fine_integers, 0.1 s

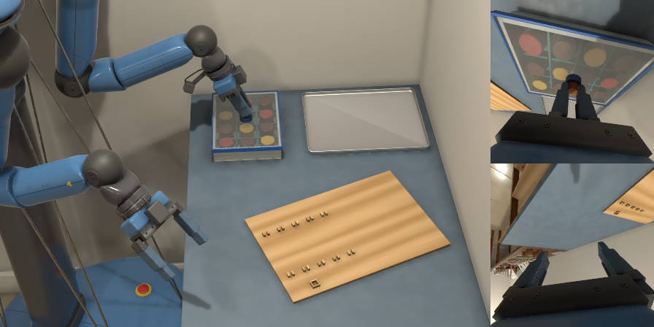R 404 -290 188, 72 -26 -64, 35 94 0, 94. L 380 296 79, 41 9 -91, -24 97 -2, 18. Base. Camera 798 -1248 1358, -20 71 -68, 97 23 -4
40380,-29000,18752,4008,22399,-1850,9400,38006,29567,7865,-3380,26894,496,1806,0,0,0

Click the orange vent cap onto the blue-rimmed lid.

40470,-28936,18698,4005,22412,-1860,9400,38154,29659,6885,-3322,26679,640,0,0,-2,-2
